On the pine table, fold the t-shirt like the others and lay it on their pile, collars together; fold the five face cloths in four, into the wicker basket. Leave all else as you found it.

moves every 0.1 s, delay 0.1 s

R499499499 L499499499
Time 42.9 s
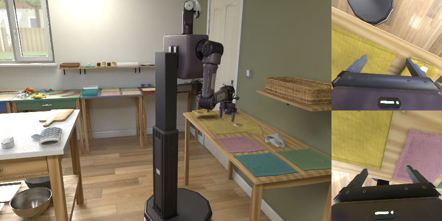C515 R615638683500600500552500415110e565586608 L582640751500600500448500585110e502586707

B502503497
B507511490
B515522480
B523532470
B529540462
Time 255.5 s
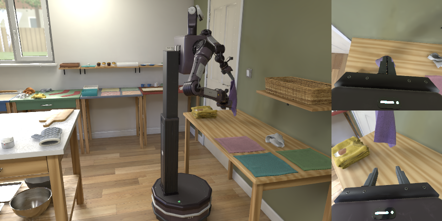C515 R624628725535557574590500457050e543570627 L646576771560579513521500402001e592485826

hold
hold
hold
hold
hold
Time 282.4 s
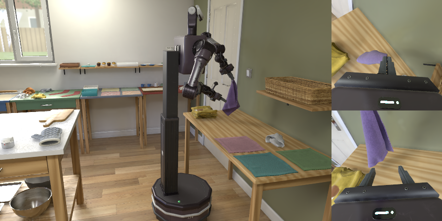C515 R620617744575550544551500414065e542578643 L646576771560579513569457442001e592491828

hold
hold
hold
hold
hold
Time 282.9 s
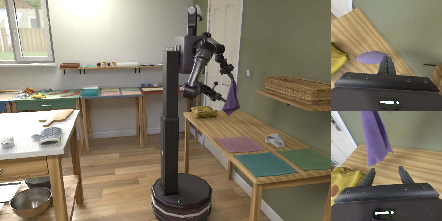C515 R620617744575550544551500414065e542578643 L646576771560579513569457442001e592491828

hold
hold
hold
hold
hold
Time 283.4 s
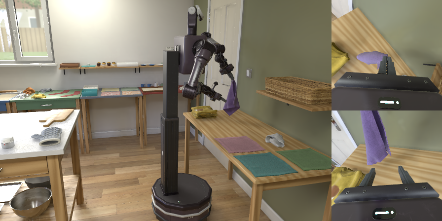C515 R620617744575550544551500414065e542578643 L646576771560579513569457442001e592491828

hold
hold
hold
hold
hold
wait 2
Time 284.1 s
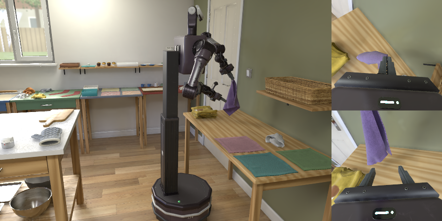C515 R620617744575550544551500414065e542578643 L646576771560579513569457442001e592491828

hold
hold
hold
hold
hold
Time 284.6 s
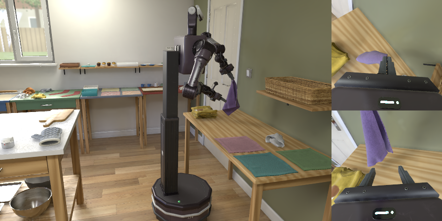C515 R620617744575550544551500414065e542578643 L646576771560579513569457442001e592491828

hold
hold
hold
hold
hold
hold
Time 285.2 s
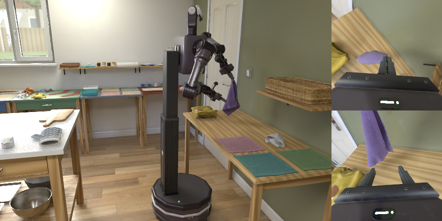C515 R620617744575550544551500414065e542578643 L646576771560579513569457442001e592491828

hold
hold
hold
hold
hold
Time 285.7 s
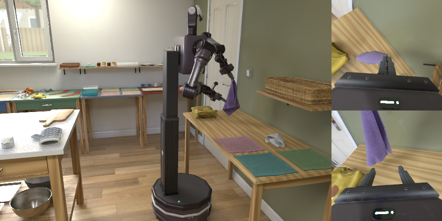C515 R620617744575550544551500414065e542578643 L646576771560579513569457442001e592491828

hold
hold
hold
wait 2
R503499499500500500473
R508499499500499500500
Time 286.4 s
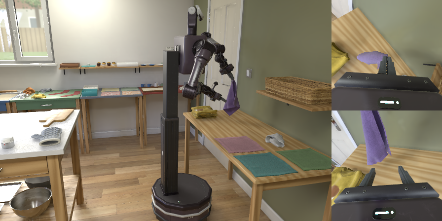C515 R620617744575550544551500414065e542578643 L646576771560579513569457442001e592491828

R513500499501498499500
R517500499501497499500
R519500500501496499500e520503494
R520500502501496499500
R520501502500496499500
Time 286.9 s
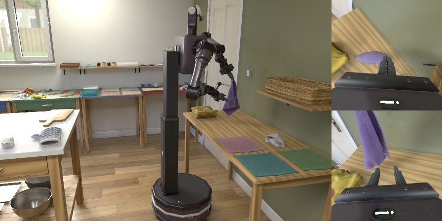C515 R628617744573549547554500416038e548579641 L646576771560579513569457442001e592491828

R519501503500496499500
R518502504501496499500 L498499499
R517502504501497499500
R516503505
R515504506500499500500
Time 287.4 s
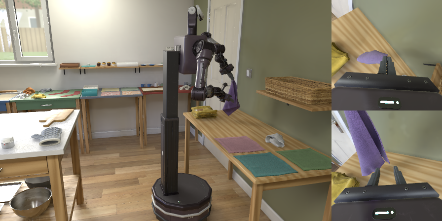C515 R640618746571547553560500420038e557581640 L646576771560579513569457442001e592491828

R515506508
R514509511
R512510512
R511509511
R507507509
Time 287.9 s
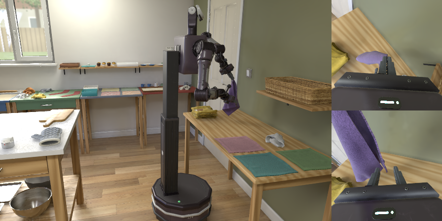C515 R648622751570547553560500420038e562583647 L646576771560579513569457442001e592491828

R504505506
R501502502
R500500500
hold
hold
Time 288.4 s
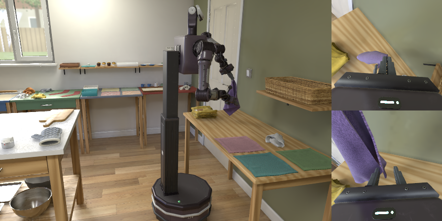C515 R651625754570547553560500420038e564584650 L646576771560579513569457442001e592491828

hold
hold
hold
hold
hold
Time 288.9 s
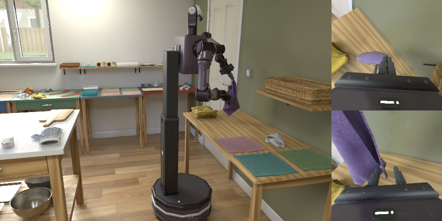C515 R651625754570547553560500420038e564584650 L646576771560579513569457442001e592491828

hold
hold
hold
hold
hold
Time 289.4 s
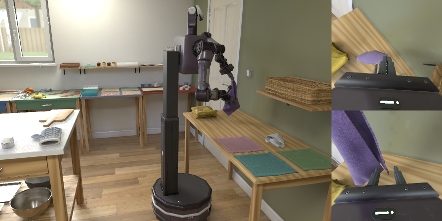C515 R651625754570547553560500420038e564584650 L646576771560579513569457442001e592491828

hold
hold
hold
hold
hold
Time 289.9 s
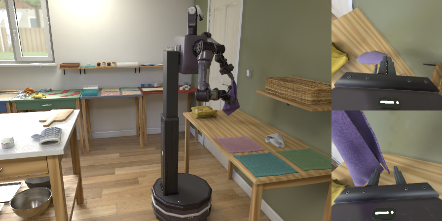C515 R651625754570547553560500420038e564584650 L646576771560579513569457442001e592491828

hold
hold
hold
hold
hold
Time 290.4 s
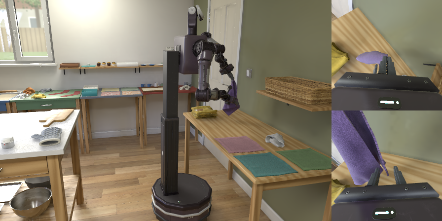C515 R651625754570547553560500420038e564584650 L646576771560579513569457442001e592491828

hold
hold
hold
hold
hold
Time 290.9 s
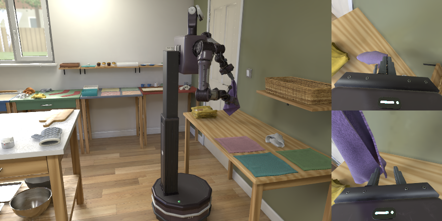C515 R651625754570547553560500420038e564584650 L646576771560579513569457442001e592491828

hold
R499499499500500500462
hold
hold
hold
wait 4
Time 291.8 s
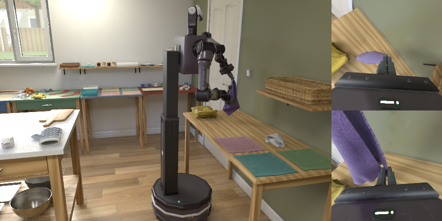C515 R651625754570547553560500420002e564584650 L646576771560579513569457442001e592491828

hold
hold
hold
hold
hold
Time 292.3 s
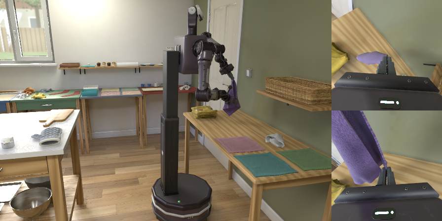C515 R651625754570547553560500420002e564584650 L646576771560579513569457442001e592491828

hold
hold
hold
hold
hold
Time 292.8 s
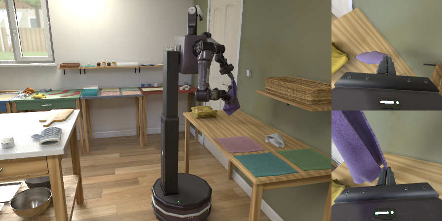C515 R651625754570547553560500420002e564584650 L646576771560579513569457442001e592491828

hold
hold
hold
hold
hold
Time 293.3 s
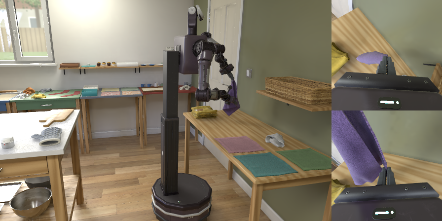C515 R651625754570547553560500420002e564584650 L646576771560579513569457442001e592491828

hold
hold
hold
hold
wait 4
R499499497499499500500 L499500499501502500500
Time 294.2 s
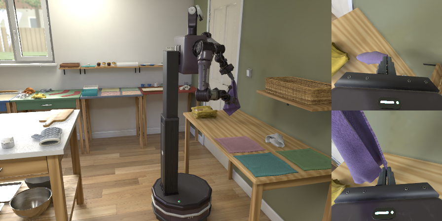C515 R651625754570547553560500420002e564584650 L646576771560579513569457442001e592491828

R500499494498498499500 L499500500503505500500
R500498491495497499500 L498501500505508501500
R500496488493496499500 L498502500506511501500e495498504
R501495486493495498500 L498503501507513501500
R501496485492494498500 L498503501508514501500
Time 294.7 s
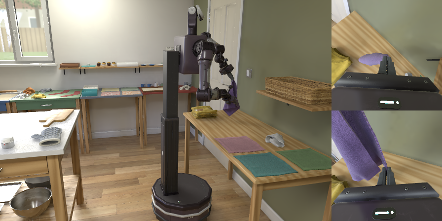C515 R651624751568550553564494423002e566583647 L646577772560579511562462432001e591491829

R501496486492494499500 L498504500509515502500
R501495487492495499500 L498504500509515502500
R500495486492495498500 L498504500508515501500
R500495486492494498500 L497504500508515501500
R501495487492494498500 L497504500509515501500
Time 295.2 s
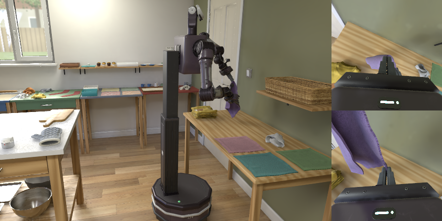C515 R652622743565556552571481432002e569581639 L645580772561579507541476412001e587492833

R501494487492495498500 L498505499509515500500
R501493487492495499500 L498505499509515500500
R501494487492495499500 L498506499508515501500e496499502
R501494488492494498500 L498506499508515500500
R500493488492494498500 L498505499509515500500
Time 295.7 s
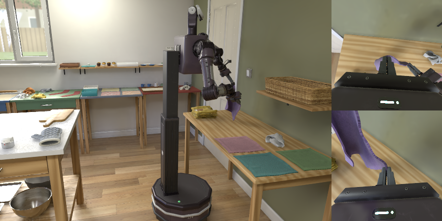C515 R653619736561562549576470443002e573577632 L645583772561579503514492401001e585492835

R500493488491495499500 L497506498509515500500
R500493489492495499500 L498507498508515500500e496508505
R501492489492494498500 L498507499508515500500e494513508
R500492489492494498500 L498506499509515499500e496512506
R500493490492495498500 L498506498509515499500e495512506
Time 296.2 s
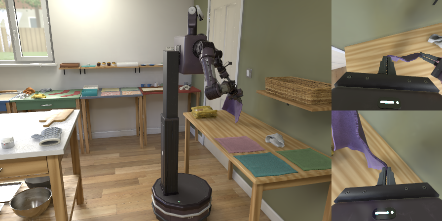C515 R654615730558568545581460457002e576574626 L644587772561579498486508401001e582495837

R500493490492495499500 L498507497509515499500e495514506
R500492489492495499500 L498507497508515498500
R500491490492495498500 L498508497508515499500
R500492491492494498500 L498508497509515499500e498506502
R500492491492494499500 L498507496509515499500e498511503
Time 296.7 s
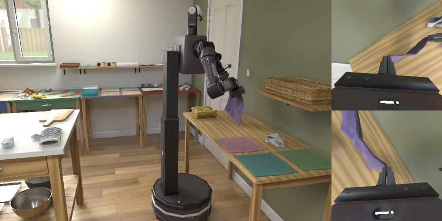C515 R654611724556573540583452472002e579571623 L644591771562579494460525412001e580500840

R500492491492495499500 L499507496509515498500e497510503
R500492491492495498500 L499507496509515498500e499509502
R500492492491495498500 L499508496508514497500e497511503
R499492492491495499500 L498508495508514497500e499509502
R499491492492495499500 L498508495509515498500e500509501
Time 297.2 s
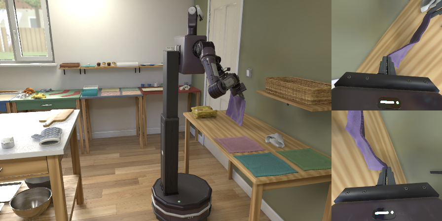C515 R655607719554577534584446488002e581571623 L644596769562578490439540431001e579506842

R499492492492494499500e503506511 L499508494509515498500e499511501
R499492494493494499500e503507513 L499508494508514497500
R500492494493495499500e501510516 L499507495507513497500
R499494496494497499500e500510515 L499505496506510498500e503503498
R499496497496498499500e500507512 L499503497504507499500e502505499
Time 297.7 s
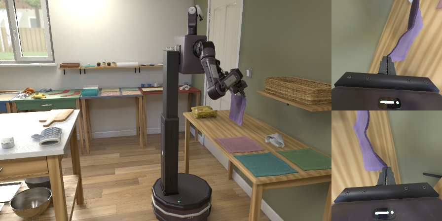C515 R655603715553580528583444504002e581575629 L644601766562577485426552457001e579510842

R499498498
L498500499501501500500
hold
hold
hold
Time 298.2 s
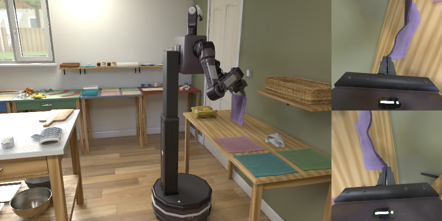C515 R655602715553581526582444507002e581576632 L644602765562577485424554464001e579511842

hold
R498499501
L499499500
hold
hold
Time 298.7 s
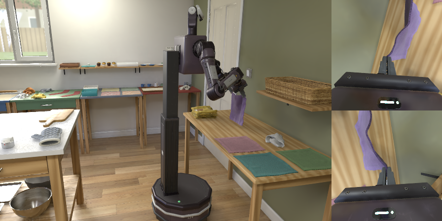C515 R655602715553581526582444507002e581577632 L644602765562577485424554464001e579511842

hold
hold
hold
hold
R499500500 L499500500
R499504499 L498504500
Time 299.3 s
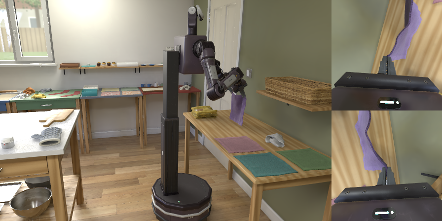C515 R655602715553581526582444507002e581577633 L644601765562577485424554464001e579510842

R498509498499499501500 L497509501500500501500
R497515497499499502500 L496515501500501502500e498512501
R495520496500499503500 L495520501499502503500e494518503
R492522496500499503500 L491522500499501503500
R489522497499499503500 L489521498499501503500
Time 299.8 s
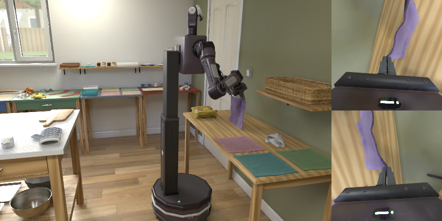C515 R654610714550583526584447509002e582573627 L642609766559579483422551464001e578515842

R485521496499499503500 L485521497500502503500
R482521495499499504500 L482520496500502503500e497514500
R479520495499499504500 L479519495499501504500e492518502
R477519495499499504500 L477519495499501504500e494515501
R476518496499499504500 L477518495499502503500e498509499
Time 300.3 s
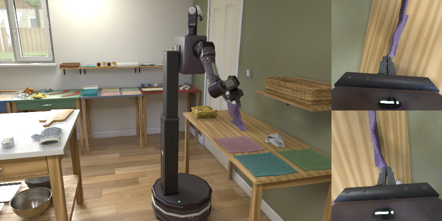C515 R645621712543587525588453511002e580569621 L633621764553583481418545465001e576523842

R477518495499499504500 L477519495499502503500e499509498
R477519495499500504500 L478519495499501504500e496513499
R478520495499499503500 L479519495499501504500e492516500
R479520496499499504500 L480519496499501503500
R480519496499499504500 L479519496500502503500
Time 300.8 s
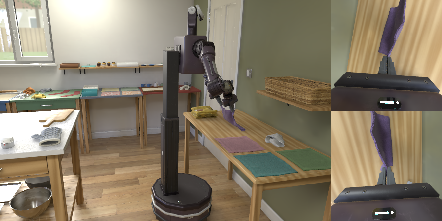C515 R633632709537590524590459513002e578566616 L622632761547586478414539467001e573530842

R480519496500499504500 L480519496499502504500
R480519495500499504500 L480519496499502504500
R479520495499499504500 L480519495499502504500
R479520495499499504500 L480519495499501504500
R480519496499500504500 L480519496499501504500
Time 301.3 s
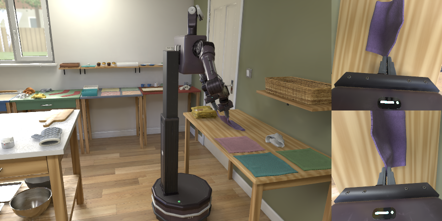C515 R622643707530593523593466515002e576564614 L611643759540588475410532469001e573535840

R480518496499500504500 L480518496499502504500
R480518496499499504500 L480518496500502504500
R483516496499499504500 L482516496500501503500
R486513497499499503500 L486512497499501502500
R490508498500500502500 L491508498499501502500
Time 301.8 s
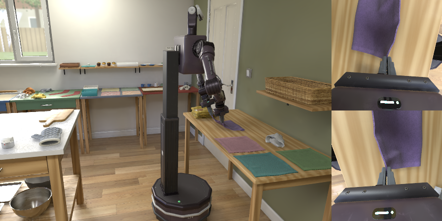C515 R613653705523595522595473516002e573565615 L601652757533591474408525471001e574541837

R495503499500500501500 L495504499
hold
R499500500
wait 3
L499499501
hold
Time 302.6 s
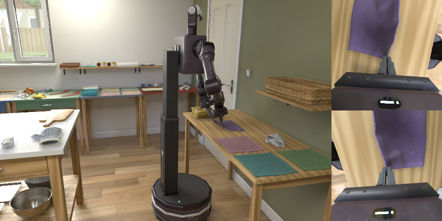C515 R611654704522595522595474516002e573565615 L599654757532591473407524471001e574542837

L499500500
hold
hold
hold
R500496500 L500496500
R502492500 L502492501e495498504
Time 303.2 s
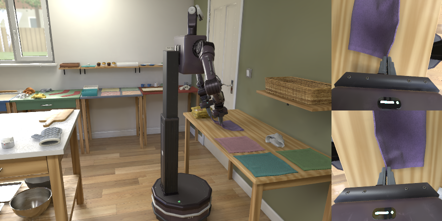C515 R611654704522595522595474516002e573565615 L599654757532591473407524471001e574542837

R505487499 L505487501e490497507
R507483499 L506482501
R508480499 L508480502
R508479499 L509479502
R509479500 L509479502
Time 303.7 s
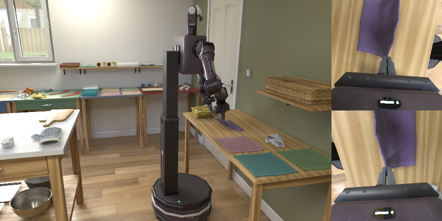C515 R615645704522595522595474516002e573564614 L603645758532591473407524471001e570539840

R509480501 L510479502
R510480501 L510479501
R510480501 L509480502
R510480502500500501500 L510480502
R511479502 L511479502
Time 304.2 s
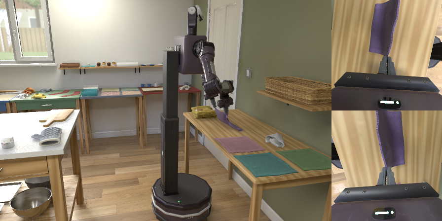C515 R621634705522595522595474516002e573566616 L609634759532591473407524471001e569533843

R513478502 L513478503
R514478503e522510518 L515477504
R515477504e537502513 L516476503
R516476504e549490506 L517476503
R516478503e556477497 L516477503
